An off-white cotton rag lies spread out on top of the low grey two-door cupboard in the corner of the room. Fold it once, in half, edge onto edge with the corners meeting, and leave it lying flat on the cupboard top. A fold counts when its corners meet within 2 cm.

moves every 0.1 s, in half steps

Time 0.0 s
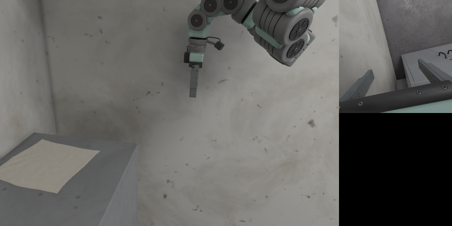C523 R527587503500600500487500401110e577520483

hold
R500506498
R500516500e500516500
R500530500e500530500
R502544500e502542498
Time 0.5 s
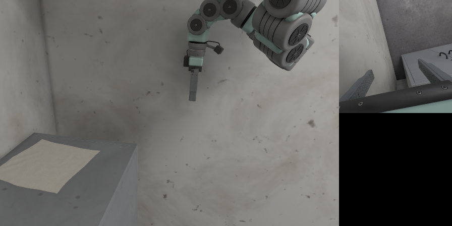C523 R527592503500600500487500401110e577523483

R500548500e502544498
R500548500e500544498
R500538500e500538500
R500536500e500538500
R500536502e500538500
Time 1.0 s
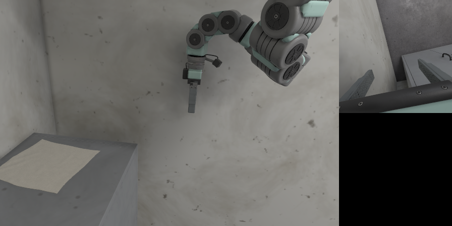C523 R527603503500600500487500401110e577535483

R500536500e500536500
R500536500e502534500
R500536498e500536500
R500536500e500538500
R500532500e500534502
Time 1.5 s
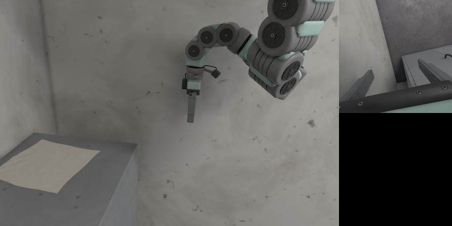C523 R527613503500600500487500401110e577545483

R500520500e501524504
hold
hold
R500500500
hold
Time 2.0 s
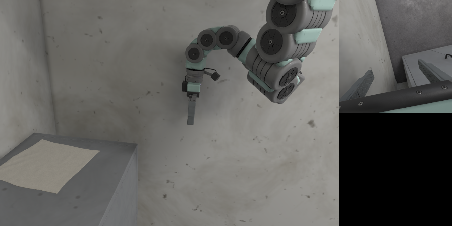C523 R527615503500600500487500401110e577548483

hold
B504500500
B515500500
B526500500
B527500500
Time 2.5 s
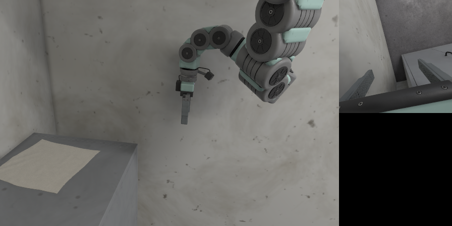C523 R520615504500600500487500401110e572548484

B517500500
hold
hold
hold
hold
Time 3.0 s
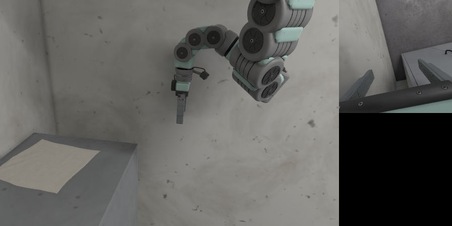C523 R517615504500600500487500401110e567548485

hold
R478502489500506500460
R451506476500514500460
R427510463500526500460
R414512457500534500460
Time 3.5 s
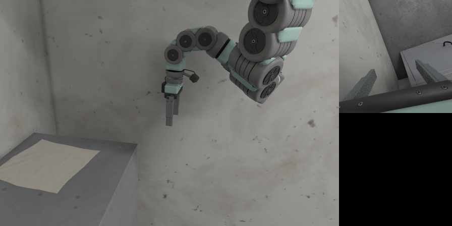C523 R506616499500600500473500404093e560550484

R403512451500542500462
R398512448500550500500
R401514449500554502500
R403514451500556502500
R407514454500556500500
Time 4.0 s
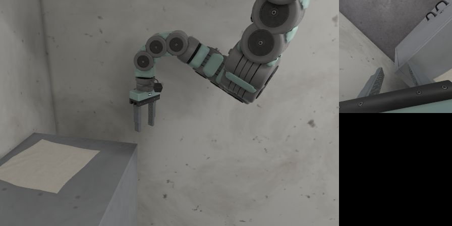C523 R480620485500600499432500427060e535554481

R410514456502556500500
R412514456502554502500
R414516455500554502500
R412516458500556502500e416510457
R407518454502556502500e415506449
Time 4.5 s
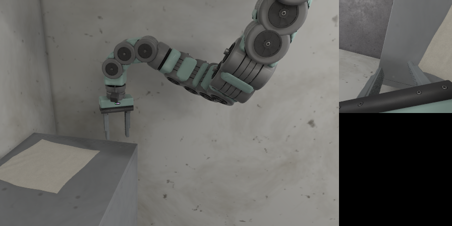C523 R456625474501600499404500470060e512557471

R405520455502556502500
R405524453500554502500
R405528455502550502500
R407528454502546502500
R423528462502536502500
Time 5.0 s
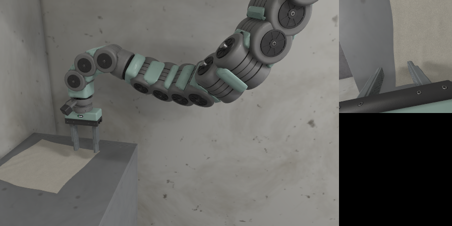C523 R431632461501600499401501516060e486559452

R443522473502524502500
R469514487502512502500
hold
hold
R501500504
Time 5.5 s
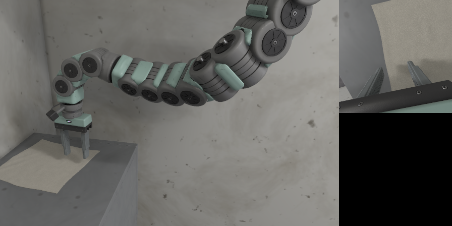C523 R426635458501600500403501524060e478558445

R496502501500500502500
R480512489500504502500
R462524476500508502500
R452526467500508502500
R463524472500506500500
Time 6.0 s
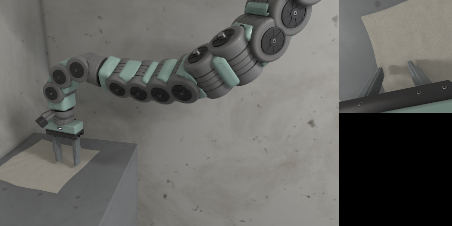C523 R418640453500600500404500529060e471557438

R477514485
hold
hold
R500500500
R500500498
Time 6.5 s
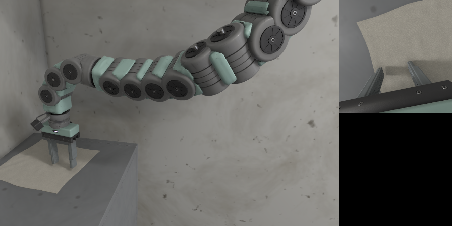C523 R416641452500600500404500530060e468555435

hold
R502504500
R500506500
R500510502
R500510502
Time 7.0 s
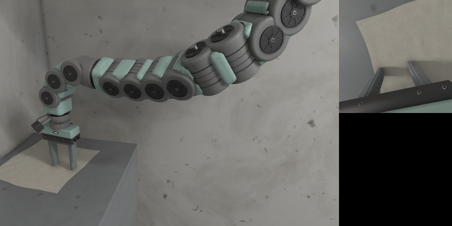C523 R417642452500600500404500530060e468556434

R500512502
R500512500
R500510500
R502500500
hold
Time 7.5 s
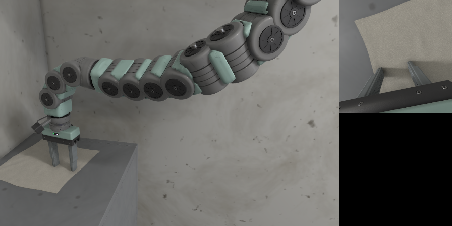C523 R417643452500600500404500530060e467556434

hold
hold
hold
hold
R500502500
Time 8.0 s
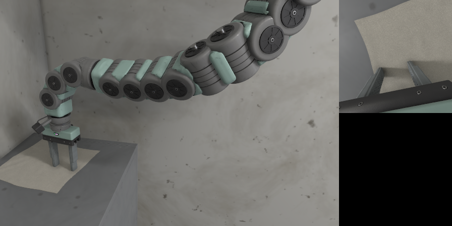C523 R417643452500600500404500530060e467556434

hold
hold
R510504500
R522506500500498500500
R536506500500496500500
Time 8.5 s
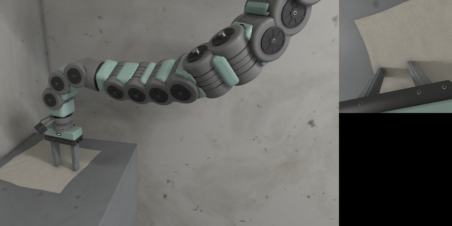C523 R419643452500600500404500529059e470558435

R544506499500494500500
R556506495500494500500
R560506496500494500500
R566506495500494498500
R568506493498494498500
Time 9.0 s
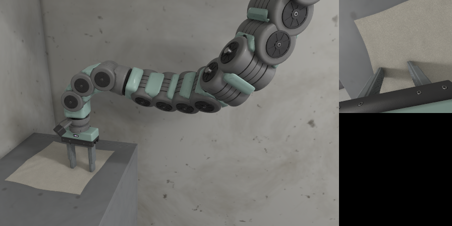C523 R434643451500600501403500523059e487566445

R570506495498494500500
R572506496498494500500e570504541
R570506497498494498500
R564506496500494498500
R558506495500494500500
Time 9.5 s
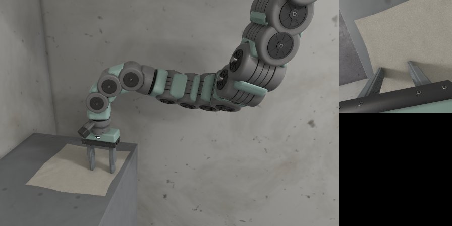C523 R451643450500600501402500518059e504568455

R550506496498494500500
R542506499498496498500
R530504499500496502500
R518496501502498510500
R511488502501500518500
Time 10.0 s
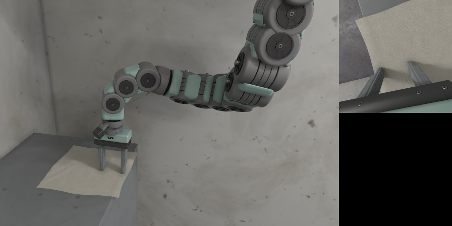C523 R459643450495600501401495514060e515569459

R514486500503500528500e583510515
R522486498504500536500e611520508
R530490495504500540500e627526495
R532492497504500540500e633526484
R532496495504498540500e635532468
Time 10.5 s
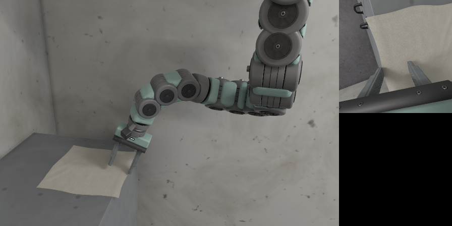C523 R465639449463593506408463513060e542573459

R526498496505498542500e633532458
R519504495503498542500e623540445
R514508500504500540500e609534446
R505510503506500538500e586526458
R499510504505500534500
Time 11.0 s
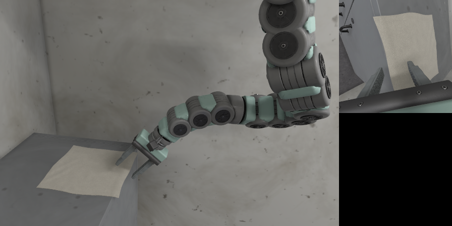C523 R469641448434575509426434510060e571582447

R493512505503500528500
R492510503504500522500
R497508505
R500504502501500504500
hold
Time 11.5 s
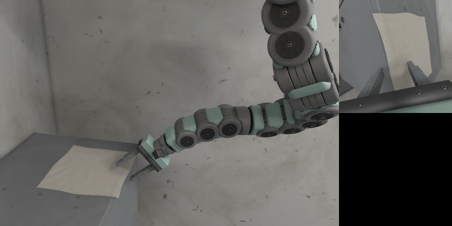C523 R468643448425566510435425509060e578587443

hold
hold
Re502512486
Re503522469
Re501526459
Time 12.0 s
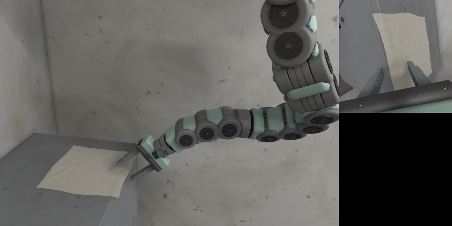C523 R468643448425566510435425509060e579589440

Re499524458
Re497524458
Re495522456
Re490522453
Re488520451
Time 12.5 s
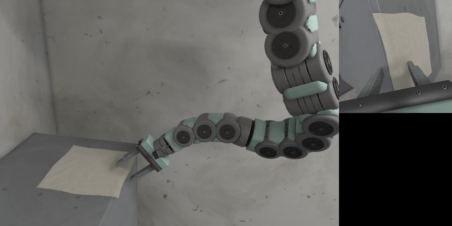C523 R468643448425566510435425509060e577595428

Re484518450
Re481516448
Re477512449
Re475510449
Re472508450
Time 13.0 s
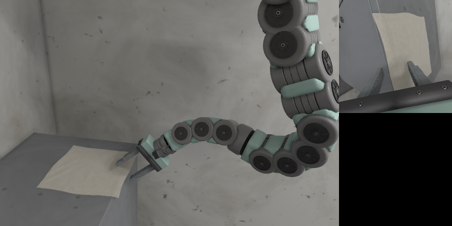C523 R468643448425566510435424509060e572599414

Re468504451
Re466500451
Re464498453
Re460494456
Re459490460
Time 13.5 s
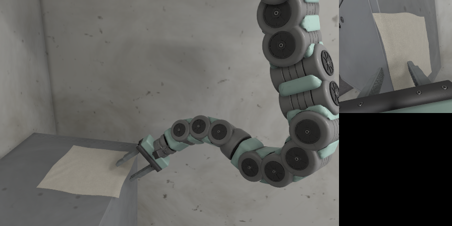C523 R468643448425565510435424509060e562599402

Re459488462
Re457484462
Re456482469
Re457478473
Re455476475
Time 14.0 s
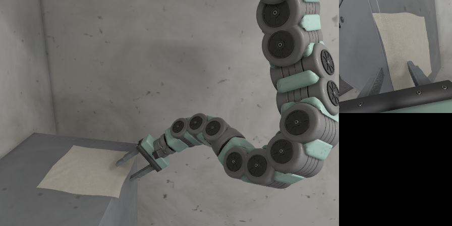C523 R468643448425565510435424509060e551595393

Re456474479
Re454470481
Re457470487
Re460468488
Re458466493
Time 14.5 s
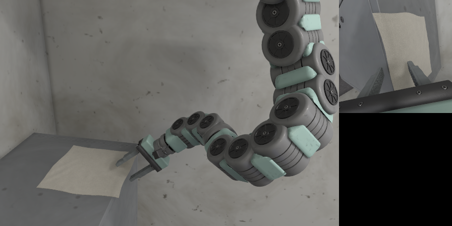C523 R468643448425565510435424509060e539587388

Re459464497
R500500502500500500460e464466500
R499498508500498500460
R500498512500496500460
R502500512
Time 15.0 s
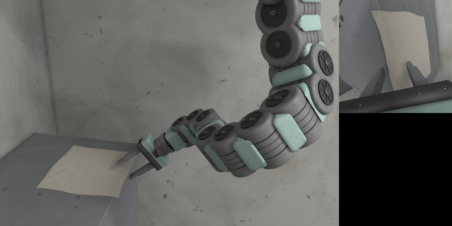C523 R468643450425565509435424508049e532582390

R501500504500498500460e505508505
R500500500500498500460
R500500500500500500464
hold
hold
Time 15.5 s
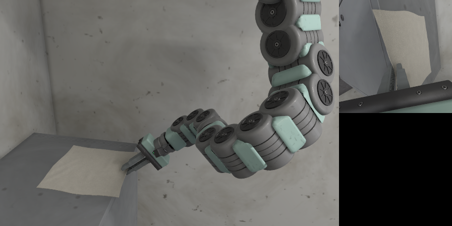C523 R468643450425565509435424507004e532583390

hold
R500500500500500498500
R500498500498500486500e509504507
R498496500497500472500e506502513
R496494503498500464500
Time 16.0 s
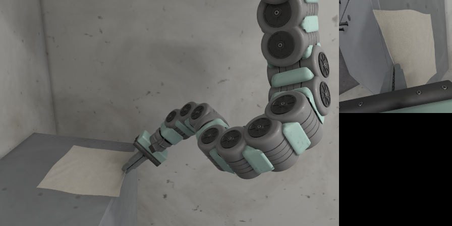C523 R468642450435575508425434508002e533583392

R496494499496500462500
R498496498496500462500e447482523
R498496500496500462500
R498496500496500460500e427476526
R498498502494500461500e414462522
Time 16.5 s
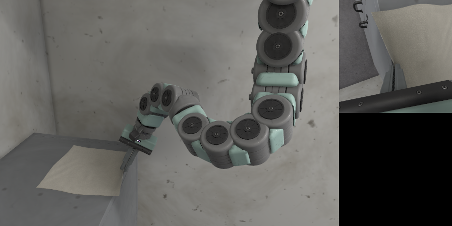C523 R467641450465593505407464510002e520578397

R498498500494500461500e410456521
R500496500496500460500e414458522
R496494503496500460500e422466529
R496496501496500460500e427470534
R498496500494500461500
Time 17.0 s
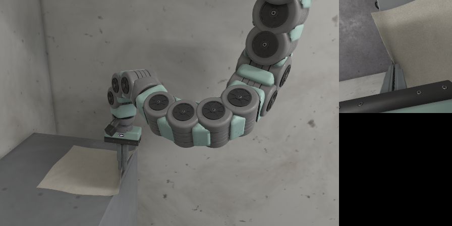C523 R466640450501600500401501511002e498568403

R496496503494500462500e441482550
R500498502495500466500
R496498501495500470500e458482552
R498500500495500472500
R496496501496500478500
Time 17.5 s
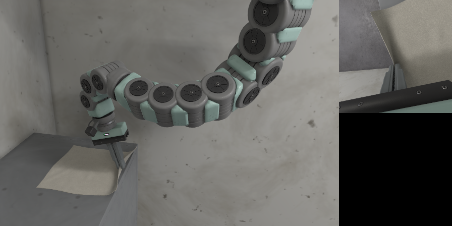C523 R466640451530595497405530511002e485564417

R495498497495500485500e485470555
R494500499496500487500e490470564
R486496502498500488500e489470581
R492498501498500486500e486476589
R498504500498500486500e481482584
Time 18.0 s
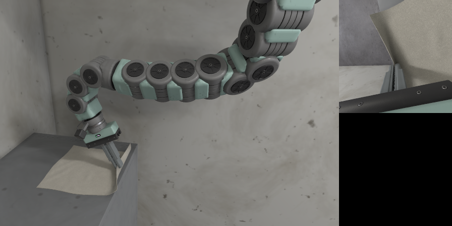C523 R464640451544590497411544509002e481557435

R502502500496502487500e476480575
R504500497495502485500e464484554
R498498500495502485500e457488535
R491496497496502490500e461492521
R490494500e482490511
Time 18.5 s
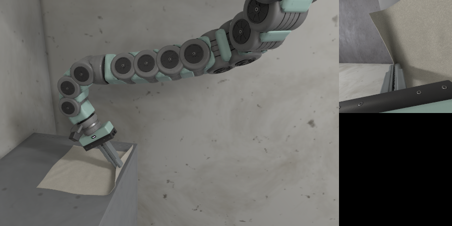C523 R464639451554584494416554510002e473553448

hold
R500498500500500500500
hold
hold
hold
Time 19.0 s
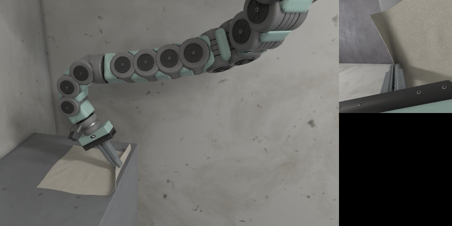C523 R464639451554584494416554510002e472552448

hold
hold
hold
R476500504e472494503
R450496506501500504500e454484503
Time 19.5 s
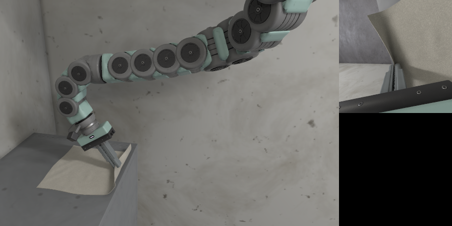C523 R461639451554584494416554510002e470552448

R422488507503500518500e460454515
R416490508505502528500e473434523
R411492513504502534500e486436525
R407496511504502536500e496458515
R409502511503502532500
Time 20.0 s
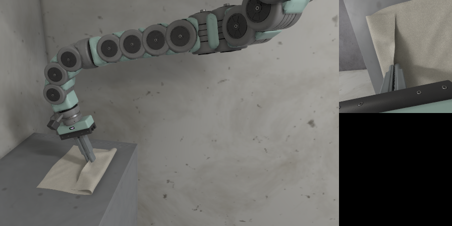C523 R437637454531595497406531512002e462540452

R408506509503502528500
R406512509505502528500
R405514514505502530500
R420522509505502528500
R440524508506500525500
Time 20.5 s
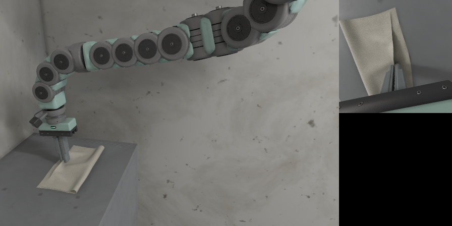C523 R414640457508600499401508515002e458544448

R468518505505500517500
R490510502
hold
hold
hold
